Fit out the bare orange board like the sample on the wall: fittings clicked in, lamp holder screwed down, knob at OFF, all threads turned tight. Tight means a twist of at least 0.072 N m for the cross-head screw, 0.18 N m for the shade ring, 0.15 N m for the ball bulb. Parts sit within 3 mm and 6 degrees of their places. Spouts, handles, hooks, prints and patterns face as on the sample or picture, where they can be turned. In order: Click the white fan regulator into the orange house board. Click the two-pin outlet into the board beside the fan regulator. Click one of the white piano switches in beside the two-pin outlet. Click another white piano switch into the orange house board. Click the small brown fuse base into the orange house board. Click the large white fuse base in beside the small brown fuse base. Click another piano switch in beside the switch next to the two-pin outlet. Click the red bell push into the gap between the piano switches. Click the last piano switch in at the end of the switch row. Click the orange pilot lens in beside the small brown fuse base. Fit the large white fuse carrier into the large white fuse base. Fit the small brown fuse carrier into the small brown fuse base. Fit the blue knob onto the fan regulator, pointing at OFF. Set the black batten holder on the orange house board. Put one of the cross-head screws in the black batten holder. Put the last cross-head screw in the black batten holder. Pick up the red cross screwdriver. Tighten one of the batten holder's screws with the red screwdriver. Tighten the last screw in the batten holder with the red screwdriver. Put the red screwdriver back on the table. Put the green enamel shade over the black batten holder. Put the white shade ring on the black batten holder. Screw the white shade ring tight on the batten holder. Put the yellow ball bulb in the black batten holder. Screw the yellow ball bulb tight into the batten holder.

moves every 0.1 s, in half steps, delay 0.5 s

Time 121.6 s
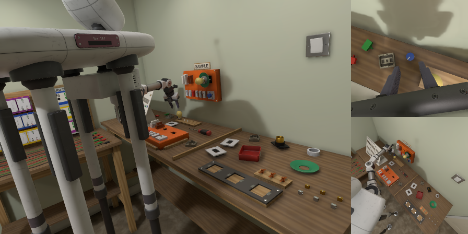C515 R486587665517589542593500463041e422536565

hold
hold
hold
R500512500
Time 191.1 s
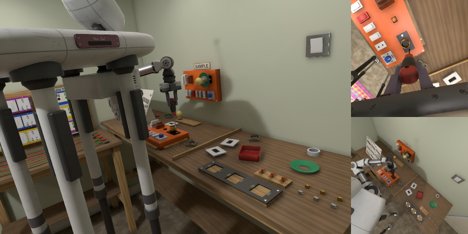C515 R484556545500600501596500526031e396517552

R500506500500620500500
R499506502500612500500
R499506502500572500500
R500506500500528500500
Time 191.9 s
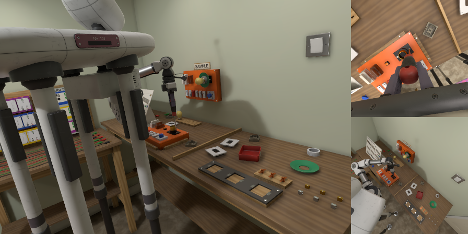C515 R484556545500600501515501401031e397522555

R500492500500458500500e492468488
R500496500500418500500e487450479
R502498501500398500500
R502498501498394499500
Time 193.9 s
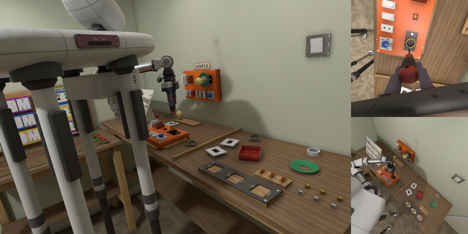C515 R484555546500600500544500590031e395507548

R500506500500598500500
R500506500500602500500
R500506500500604500500e504522510
R500506500500598500500
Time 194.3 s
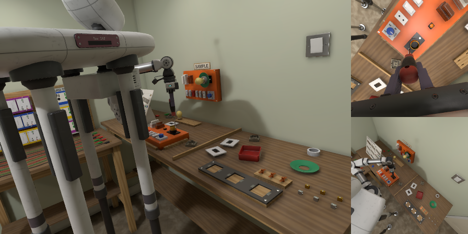C515 R484556546500600500499500600031e395509548

R498506499500562500500e505512504
R500506500500526500500
hold
hold
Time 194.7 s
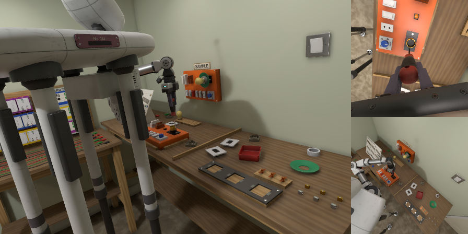C515 R484556545500600501558499582031e396516552

R500482500500484500500
R500458500500460500500
R498444504499428502500
R495448507499402502500
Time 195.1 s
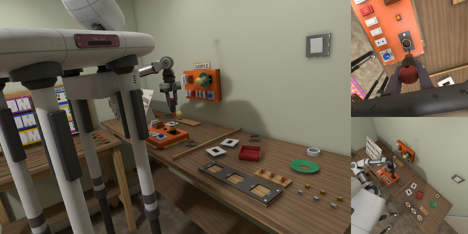C515 R484556545501600500587499548031e396518553

R491462511500388500500e485442463
R489478515500386500500e487470475
R488490517500386500500e488490486
R488494517502386501500e491496492
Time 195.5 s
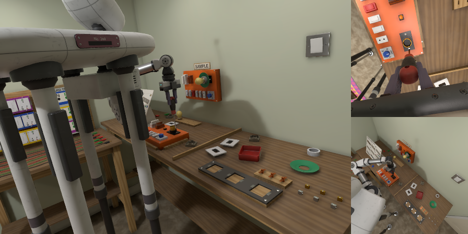C515 R484552545501600500580499560031e396514551

R488496517502386501500e490498493
R489498515500386500500e490500493
R489500515500386500500e492506499
R489500515500386500500e491498492
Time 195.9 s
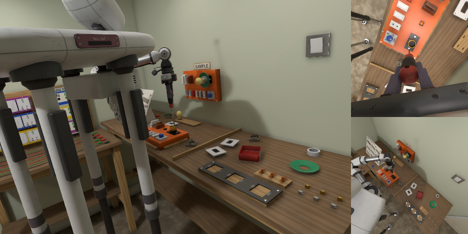C515 R483544547500600500517500599031e394503545

R489500515500386500500e491496492
R489500515500386500500e493504497
R489502515500386500500e492500494
R489504515500386500500e492498492
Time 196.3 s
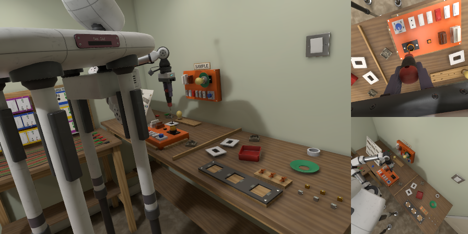C515 R480543551500600500430500572031e392503543

R490506513500386500500e493506497
R490512513500386500500e493504497
R491522511500386500500e493504497
R492532508499390502500e492490488
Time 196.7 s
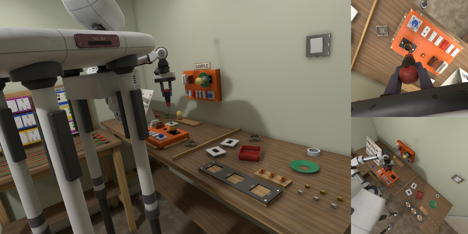C515 R478543554500600501400500507031e390503542

R497534503500414500500e496484485
R499528502500442500500e496496494
R500518500500470500500e499516508
R500512500e498526514
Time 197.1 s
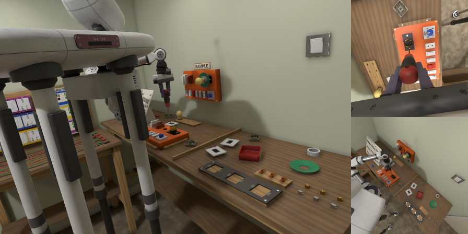C515 R476545557500600501428501431031e388503541

Re500518511
hold
hold
hold
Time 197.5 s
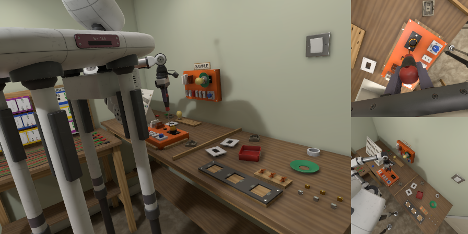C515 R475551558500600501483501402031e387502539

R500504500
R501510498
R501514498
R500514500500508500500
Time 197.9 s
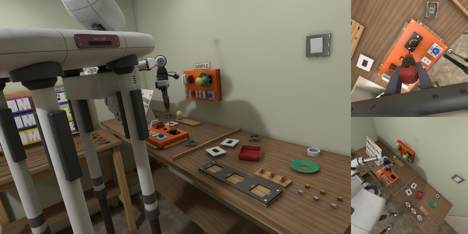C515 R475553558500600501487501401031e387505541

R499510502500548500500
R500508500500594500500
R501508503500618500500
R501508503500624500500e506544522
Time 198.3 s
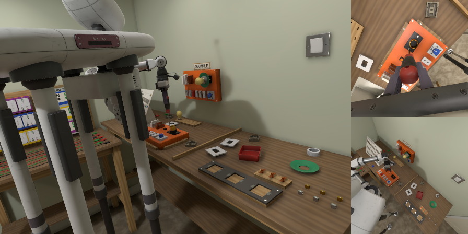C515 R475554558500600501487501401031e387505541

R502506501500624500500e504532515
R502506501500624500500e501506503
R502506501500624500500e501508503
R502506501498624499500e499506502
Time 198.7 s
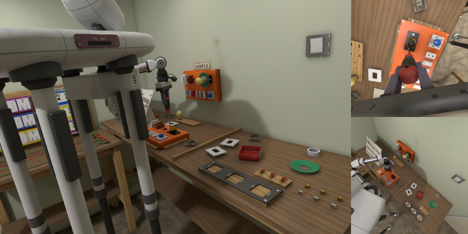C515 R475555558500600501445501416031e387510544

R502506501500624500500e499496497
R503506499500624500500e499504502
R501506498500624500500e500500500
R503506499500624500500e501504503
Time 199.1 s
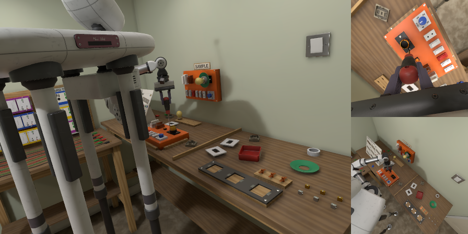C515 R475555559500600501400500501031e388516547

R501506498498624499500e500502500
R501506498499624502500e500500500
R501506498500624500500e501510503
R501506498500624500500e500502500
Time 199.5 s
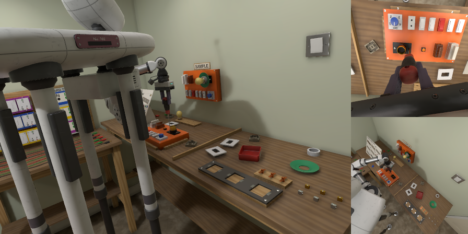C515 R475555558500600501438499579031e388516547

R500506500499624502500e498498499
R498506499500624500500e498502499
R498506499500624500500e499498497
R498506499500624500500e497508501
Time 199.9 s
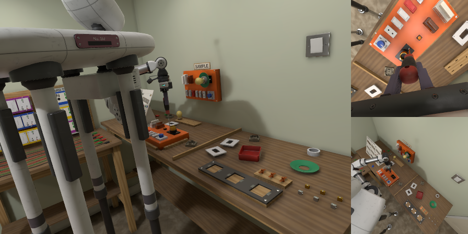C515 R476555558500600501512499599031e388516547

R500506500500624500500e500502500
R500506500499624502500e501504503
R500506500500624500500e497506501
R498506499500624500500e497496497
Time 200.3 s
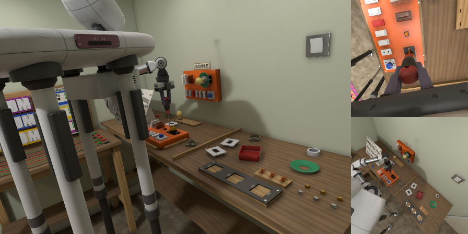C515 R475555558500600501585499553031e388516547

R497506501500624500500e499508502
R500506500500616500500
R500506500500574500500
R500506500500530500500
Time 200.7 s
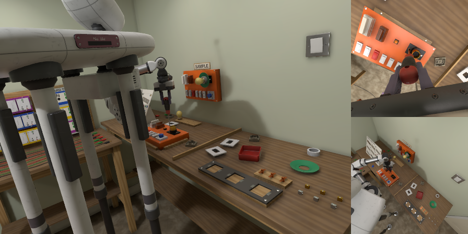C515 R475556558500600501594500467031e388516547

hold
hold
R502498501
R502492501500492500500
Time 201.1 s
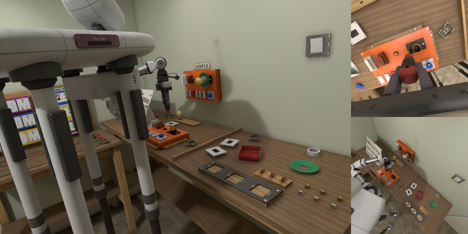C515 R475556558500600501539501408031e388519548

R500490500500452500500
R501494498500408500500e492450477
R501498498500388500500
R500500500500384500500
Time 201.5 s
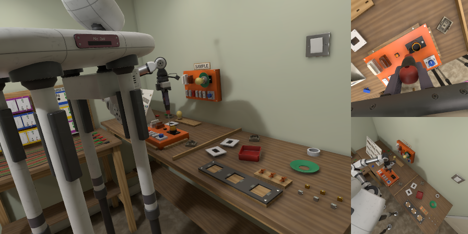C515 R475556558500600501534501406031e388521549

R502500501501382498500e497464481
R502500501501382498500e499476487
R502500501498384499500e501494498
R502500501498384499500e500506504
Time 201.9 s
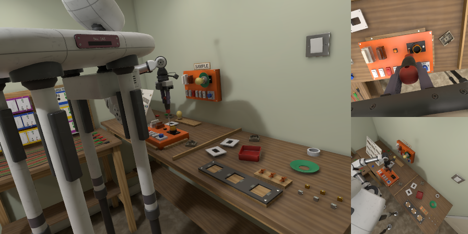C515 R475554558500600501571501429031e388515547

R502500501500382500500e500498500
R500498500500382500500e500500500
R500498500500382500500e500502500
R501500503500384500500e500500500
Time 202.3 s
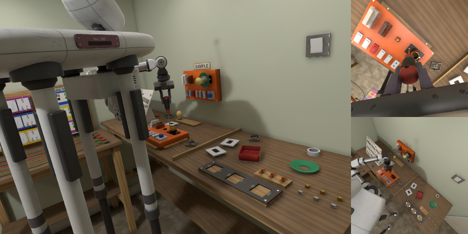C515 R476554558500600501600500507031e387507542

R501500503500384500500e501504503
R499498502500382500500e500498500
R499500502500382500500e499496497
R499500502500382500500e499506502
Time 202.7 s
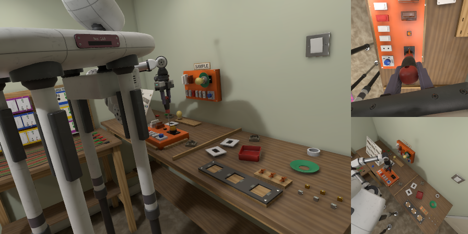C515 R476554558500600500560500580031e387507542

R498500499500382500500e498502499
R498500499500382500500e499498497
R498500499500384500500e499504502
R497500501500384500500e501496498
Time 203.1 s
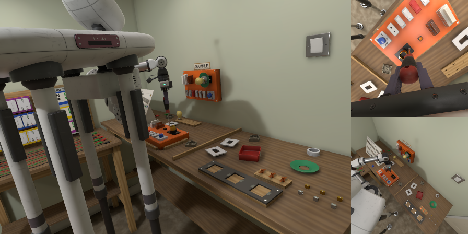C515 R476554558500600500479500598031e387507543

R499498502500382500500e501496498
R498500499500390500500e500502500
R498506499500430500500
R500512500500482500500
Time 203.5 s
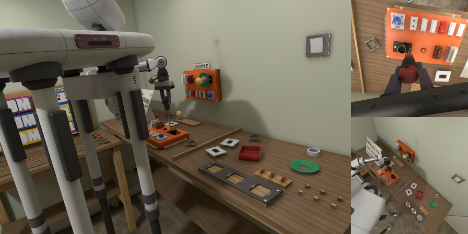C515 R475554558500600501412500548031e387507542

R500510500500544500500e502530516
R502506501500592500500e506550527
R502506501500616500500
R502506501500622500500e504532515
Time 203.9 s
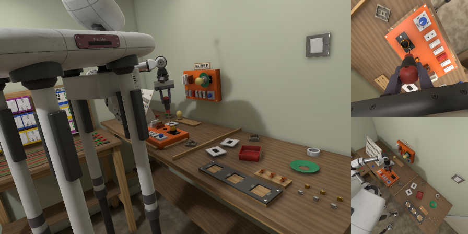C515 R475555558500600501404500471031e387507542

R503506499500622500500e502520510
R503506499500622500500e501506503
R501506498500622500500e500502500
R500506500498622499500e496508500
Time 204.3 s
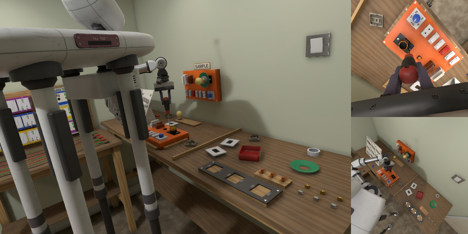C515 R475556559500600501402499520031e388515546

R500506500498622499500e498502499
R501506498500622500500e501498498
R501506498500622500500e499496497
R501506498500622500500e499496497
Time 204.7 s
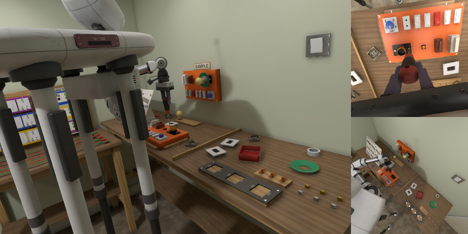C515 R476556558500600501444499583031e388516547

R501506498500622500500e501506503
R499506497500622500500e500502500
R498506499500622500500e499508502
R498506499500622500500e498504499
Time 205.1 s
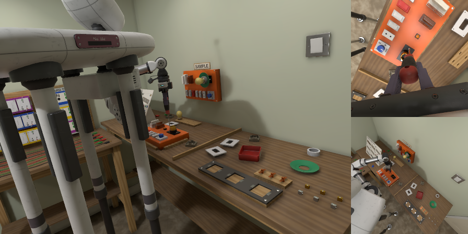C515 R476556558500600501537499593031e388516547

R500506500500624500500e500502500
R500506500500622500500e500502500
R500506500500622500500e498502499
R497506501500622500500e501510503
